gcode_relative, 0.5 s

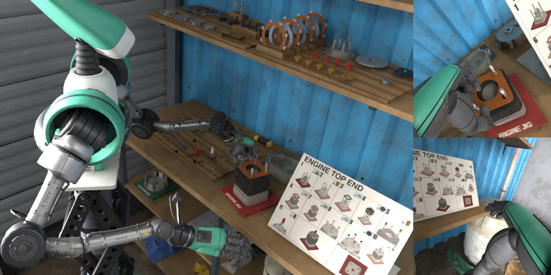R 383 -293 165, 51 29 -81, 84 -38 39, 96, tips 15 -21 118, 21 115 119, 4 116 120, -12 116 116, -28 111 97. L 523 98 180, 10 -10 -99, -91 -42 -5, 16, tips 17 -25 106, 17 -68 108, 6 -44 74, -11 -39 67, -21 -39 60. Base. Camera 184 -1098 1038, 13 84 -52, 99 -12 5

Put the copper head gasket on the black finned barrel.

T1 G91 G1 X0.0 Y0.0 Z0.0 A0.0 B0.0 C0.0 S95.6
T2 G91 G1 X-4.9 Y-1.4 Z1.8 A1.1 B-0.4 C0.0 S26.2
T2 M100 (thumb) -2.1 8.1 1.1
T2 M100 (index) -0.9 -9.1 0.1
T2 M100 (ring) 0.3 -0.8 -1.2
